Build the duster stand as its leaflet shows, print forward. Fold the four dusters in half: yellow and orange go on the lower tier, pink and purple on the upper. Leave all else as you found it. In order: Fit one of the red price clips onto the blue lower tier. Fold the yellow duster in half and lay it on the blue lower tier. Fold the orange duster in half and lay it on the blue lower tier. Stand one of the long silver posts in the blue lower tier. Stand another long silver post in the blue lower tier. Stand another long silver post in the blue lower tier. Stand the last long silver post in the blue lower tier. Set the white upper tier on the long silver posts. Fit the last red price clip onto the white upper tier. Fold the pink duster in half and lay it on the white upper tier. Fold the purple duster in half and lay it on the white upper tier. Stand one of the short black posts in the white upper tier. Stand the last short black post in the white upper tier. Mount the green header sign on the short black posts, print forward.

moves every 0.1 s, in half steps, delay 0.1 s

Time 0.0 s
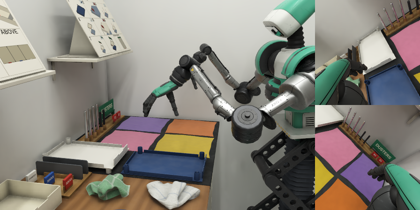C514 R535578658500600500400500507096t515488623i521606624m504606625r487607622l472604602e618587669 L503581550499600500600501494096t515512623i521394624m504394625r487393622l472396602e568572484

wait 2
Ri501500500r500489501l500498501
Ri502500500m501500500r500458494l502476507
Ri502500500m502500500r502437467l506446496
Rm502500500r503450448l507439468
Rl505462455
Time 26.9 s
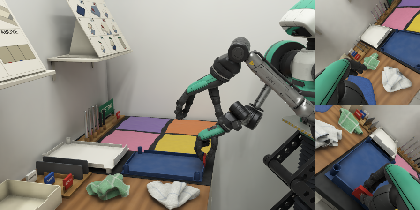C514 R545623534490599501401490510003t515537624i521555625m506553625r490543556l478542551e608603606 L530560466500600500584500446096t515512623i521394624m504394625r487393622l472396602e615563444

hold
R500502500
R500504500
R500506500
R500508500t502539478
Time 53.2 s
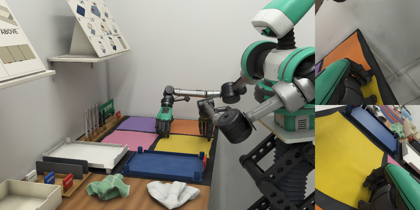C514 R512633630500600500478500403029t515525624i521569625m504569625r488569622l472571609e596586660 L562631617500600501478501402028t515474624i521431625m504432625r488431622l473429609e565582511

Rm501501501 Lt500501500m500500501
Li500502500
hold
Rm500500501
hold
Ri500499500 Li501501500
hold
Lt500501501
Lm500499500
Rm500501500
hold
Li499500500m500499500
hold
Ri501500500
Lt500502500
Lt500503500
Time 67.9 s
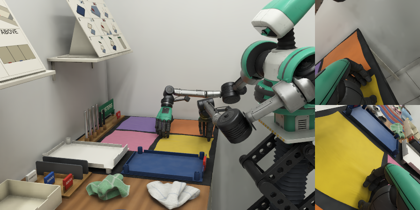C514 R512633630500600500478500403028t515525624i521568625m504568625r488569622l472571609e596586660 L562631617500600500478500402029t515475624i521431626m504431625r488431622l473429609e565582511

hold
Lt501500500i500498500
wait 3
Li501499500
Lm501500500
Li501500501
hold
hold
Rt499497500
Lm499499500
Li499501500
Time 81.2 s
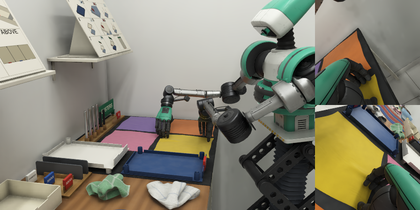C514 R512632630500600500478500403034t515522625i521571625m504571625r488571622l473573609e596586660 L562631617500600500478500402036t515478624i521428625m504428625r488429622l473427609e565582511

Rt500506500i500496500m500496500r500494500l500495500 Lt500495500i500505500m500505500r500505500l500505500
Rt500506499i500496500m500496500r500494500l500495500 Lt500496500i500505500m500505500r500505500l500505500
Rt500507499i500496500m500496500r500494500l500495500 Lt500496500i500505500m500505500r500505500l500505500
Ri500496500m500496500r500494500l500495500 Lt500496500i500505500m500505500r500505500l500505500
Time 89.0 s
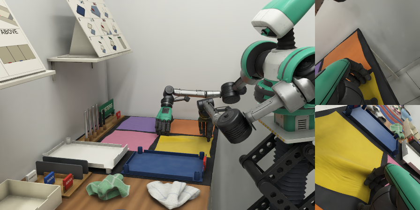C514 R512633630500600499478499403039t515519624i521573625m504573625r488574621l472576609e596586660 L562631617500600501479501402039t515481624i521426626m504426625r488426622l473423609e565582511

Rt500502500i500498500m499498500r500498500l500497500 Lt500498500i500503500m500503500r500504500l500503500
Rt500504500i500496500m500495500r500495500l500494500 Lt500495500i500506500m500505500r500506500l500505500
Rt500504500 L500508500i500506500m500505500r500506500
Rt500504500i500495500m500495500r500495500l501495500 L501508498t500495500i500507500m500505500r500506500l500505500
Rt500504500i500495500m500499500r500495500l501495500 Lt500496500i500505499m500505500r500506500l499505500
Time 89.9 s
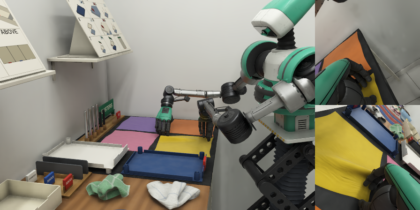C514 R512632630499600499478499403030t515526625i521571626m504571625r488564621l472564609e596586659 L562631617500600501479501402026t514474625i521430625m504435626r488439622l473435609e565582511

Rt500505500r500495500l500495500 Lt501494500m500501499r500506499l500505500
Rt500505500i500498500r500495500l500495500 Lt500494500r500506499l500505500
Rt500505500i500499500m500499500r500495500l500495500 Lt500494500r500506500l500505500
Rt500506500r500495500l500495500 Lt500494500l500505500
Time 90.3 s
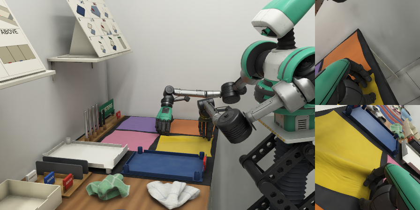C514 R512633630499600499478499403027t515530625i521571626m504572626r488557622l472558609e596586660 L562631617500600501478501402020t515469625i521430626m504437625r488447621l473441609e565582511

Rt500507500r500495500l500495500 Lt500493499r500505500l500505500
Rt500508499r500495500l500495500 Lt501489497i500506499m500502500r500490500l500494500
Rt500510499r500495500l500495500 Lt503473489i500515496m500507498r500490500l500493500
Rt500510499r500495500 Lt506460479i500523493m501511496
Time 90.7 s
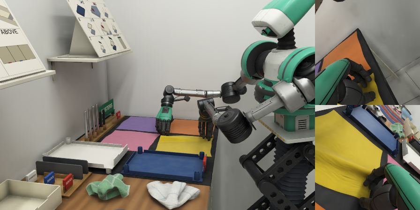C514 R512632631500600500478500403025t515532626i521571626m504572626r488551622l472552609e596585660 L562631617500600500479500402014t515463624i521431626m504438625r487446622l472442609e565582511

Rt500510499l501498500 Lt505466479i499523492m501510495l500499500
Rt500512499 Lt503480487m500507497r500500499l500501500
Rt500512498 Lm500505498r500501500
Rt500513498i500498500m500499500r500502500l500501500 Lt499515508i501500501m500499503r500505500l500505500
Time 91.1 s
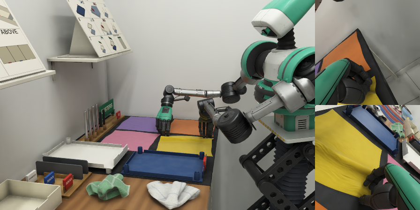C514 R512632631500600500478500403021t515535627i521571626m504571626r488547622l473549609e596585660 L562632617500600500478500402000t516443616i520438624m504446622r488441621l473439609e565582511

Rt502525491i500488497m500493498r500515500l500515500 Lt499514508i501500502m500499503l500505500
Rt504539482i499480495m500489497 Lt499511507i501501501m500501502r500505500l500505500
Rt506546473i499476492m500486496 Lt499504503i500503501m500503501r500505500l500505500
Rt504536477 Lt500498500i500504500m500504500r500505500l500505500
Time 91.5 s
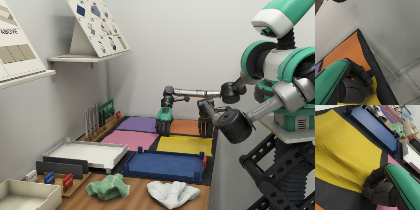C514 R512633630500600500478500402000t517552623i521565624m504567624r488560622l472562609e596586660 L562631617500600501479501402000t515455624i521438625m504446625r488446622l472444609e565582511

Rt504535477 Lt500498500i500505500m500505500r500506500l500505500
R500500500t504534478i498477492m501490496r500499500l500499500 L498500499500500500500i500502500m500505500l500504500
Lt500496499i500503499m500502499r500500499l500501500
Lt502481492i499512496m501506497r500499500
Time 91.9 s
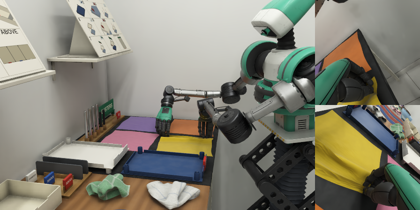C514 R512632630500600499478499402000t516555622i521567625m503564624r488561622l472563609e596586660 L562631617500600501479501402000t515455625i521441626m504449626r487452622l472450609e565582511

R499504502r500499500l500499500 L500502500t504466482i499519492m501510494r500499500
Lt505462476i499522490m501512493
hold
hold
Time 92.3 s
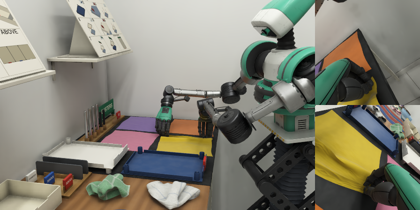C514 R512632630500600499478499402000t516556622i520567625m503563624r488560622l472562609e596586660 L562631617500600501479501402000t515448622i520442626m504452624r487451622l472450609e565582511

Li501524489
hold
Lt506471482i501522490m501507496r500498500l500498500
Lt502494495i499508496m500494500r499491501l498489501
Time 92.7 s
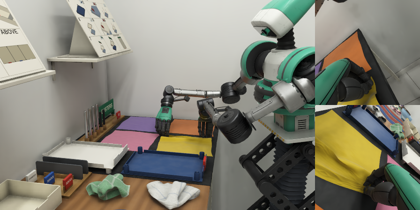C514 R512632630500600499478499403000t516556622i520567625m503563624r488560622l472562609e596586660 L562631617500600501479501402000t515446621i522441626m504452624r487451622l472450609e565582511

Lt500524503i498490499m499479501r500480501l498481501
Lt500542506i497479501m499473503r500477501l500480500
Lt501540507i499481501m499478503r501485499l501483499
Lt500525503i499489501m501487501r500490499l502491499
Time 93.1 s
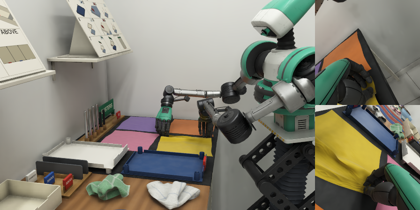C514 R512632630499600499478499403000t516556622i520567625m503563624r488560622l472562609e596586660 L562631617500600501479501402020t515467624i522431625m503433625r487430623l471429610e565582511

Lt500511500m501492500l501494499
Lt500508500m501496500
hold
Lt500505500
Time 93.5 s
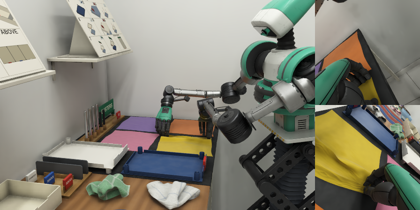C514 R512632630499600499478499403000t516556622i520567625m503563624r488560622l472562609e596586660 L562631618500600501479501402044t515482624i521424625m504423625r487423622l473421609e565582511

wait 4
Lt500501500
hold
Lt499500500
hold
hold
Lt500499500
hold
hold
Lt500499501
Lt500498501
hold
hold
hold
Lt500498499
L500504500
L500506500
L501506498502500499500
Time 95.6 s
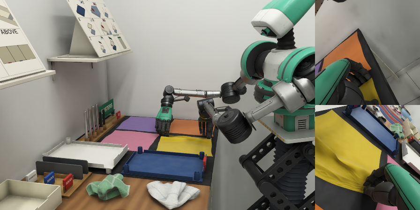C514 R512632630499600499478499403000t516556622i520567625m503563624r488560622l472562609e596586660 L562631617500600501479501402045t515483624i521424625m504423625r487423622l472421609e565582511

L501508498502502499500
L499510498502502499500t500498500
Lt500498500
hold
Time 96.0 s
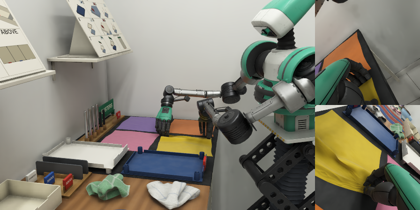C514 R512632630499600499478499403000t516556622i520567625m503563624r488560622l472562609e596586660 L562631617500600502478502403044t515482624i521424625m504423625r487423622l472421609e566583510

hold
Lt500495500i500505500m500505500r500505500l500506500
hold
Li500505500m500505500r500505500l500506500
L500510500t500501500i500505500m500505500r500506500l500505500
Li500505500m500505500r500506500l500505500
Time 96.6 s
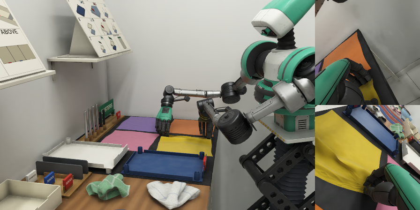C514 R512632630499600499478499403000t516556622i520567625m503563624r488560622l472562609e596586660 L562631617500600502478502402038t515482624i521429625m504428625r487428622l472427609e565583510

Li500506500m500505500r500506500l500505500
Li500506500m500505500r500506500l500505500
Li500506500m500505500r500506500l500505500
Li500506500m500505500r500506500l500505500
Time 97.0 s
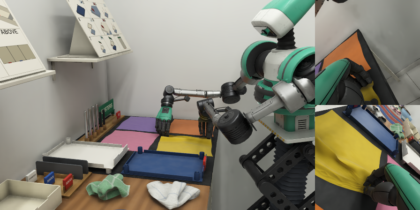C514 R512632630499600499478499403000t516556622i520567625m503563624r488560622l472562609e596586660 L562631617500600502478502403033t515482624i521435626m504434625r487436622l472433609e565583510

Li500506500m500505500r500506500l500505500
Li500506500m500505500r500506500l500505500
Li500506500m500505500r500506500l500505500
Li500506500m500506500r500506500l500505500
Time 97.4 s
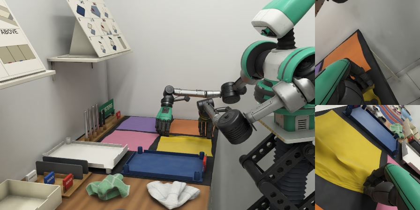C514 R512632630499600499478499403000t516556622i520567625m503563624r488560622l472562609e596586660 L562631617500600502478502403027t515483624i521443626m504439626r487443622l472440609e566583510

Li500507499m500503499r500506500l500505500
Li500507498m500501499r500506499l500505500
Lt501489499m500504498r500503499l500505500
Lt502473494i499511495m500507497l500504500
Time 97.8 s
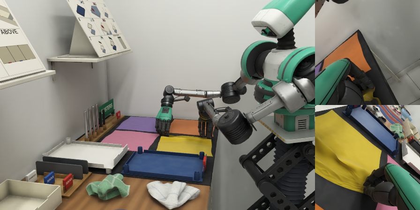C514 R512632630499600499478499403000t516556622i520567625m503563624r488560622l472562609e596586660 L562631617500600502478502403021t515483624i521451625m504442625r487451622l472446609e566583510

Lt504459486i498517491m501511495
Lt505456482i498518490m501511495r500501500l500502500
Lt504464484i498517491m500508497
Lt506465484i497519490m500507498
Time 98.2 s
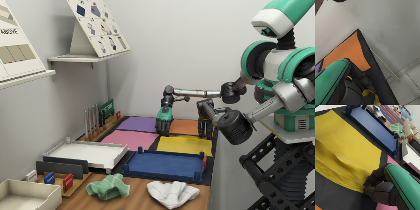C514 R512632630500600499478499403000t516556622i520567625m503563624r488560622l472562609e596586660 L562632616500600502478502402000t513468622i521456623m505452621r487452621l472450609e566583510

Lm500508498
Lt508464483m501511497
hold
R500500500 L504504501t508463482m502511496
